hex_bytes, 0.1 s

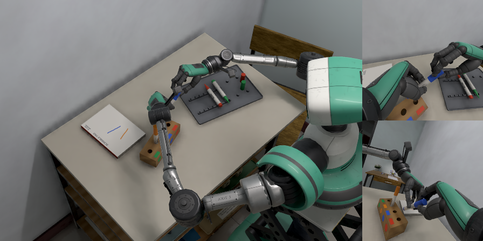R 34 1319 1103, -53 69 -50, -72 -67 -16, 8, tips 15 37 123, 24 61 125, 5 60 124, -10 43 55, -22 42 50. L 4 1350 1072, 49 77 41, 66 -3 -75, 9, tips 10 -34 123, 16 -59 126, 4 -59 126, -12 -59 121, -27 -54 109. Base. Camera 1486, 3 80 59, 100 -3 0

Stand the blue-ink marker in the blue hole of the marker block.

7FD8097E2800800800FFF8008008008008008008008008008008008008008008007E67FE806800800800FFF800800800800800800800800800800800800800800800800800800
